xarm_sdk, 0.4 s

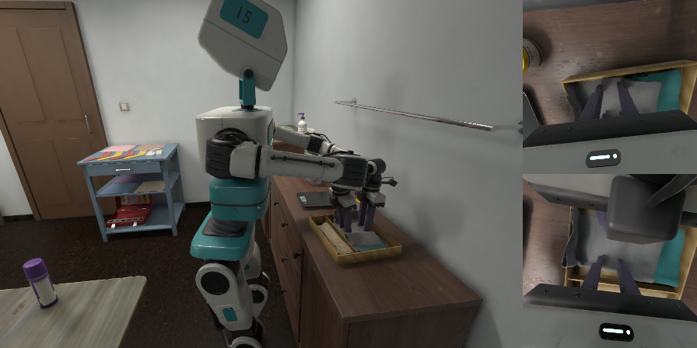R 442 91 25, 20 7 -98, 31 -95 0, 34. L 522 114 22, -3 -1 -100, 31 -95 0, 34. Base. Camera 209 -813 588, -11 93 -35, 99 11 -2
right.set_servo_cartesian([442.4, 91.1, 25.4, -179.8, -11.9, 18.1])
right.set_gripper_position(224)
left.set_servo_cartesian([522.1, 114.1, 22.3, -179.9, 2.0, 17.9])
left.set_gripper_position(224)
base.move(0.0, 0.0, 0.0)

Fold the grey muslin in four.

right.set_servo_cartesian([442.2, 91.2, 24.9, -179.8, -12.0, 18.1])
right.set_gripper_position(211)
left.set_servo_cartesian([522.1, 113.8, 20.5, -179.9, 2.0, 17.9])
left.set_gripper_position(197)
